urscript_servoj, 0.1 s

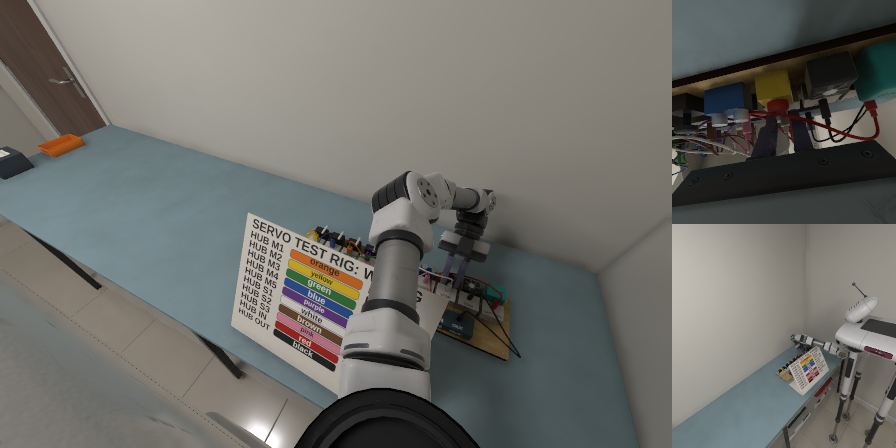R joints -17 98 130 59 35 106 -29, 710 -64 57, -78 1 -63, 0 -100 -1, 19. Torso joints 671. Base. Camera 243 36 645, 63 31 -71, 44 -90 0
servoj([-0.2954, 1.7023, 2.2681, 1.0379, 0.6172, 1.8522, -0.5075])
rq_move(210)
set_torso([0.671])
set_base([0.000, 0.000, 0.0000])

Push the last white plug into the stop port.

servoj([-0.2942, 1.7364, 2.2504, 1.0214, 0.6094, 1.8858, -0.5062])
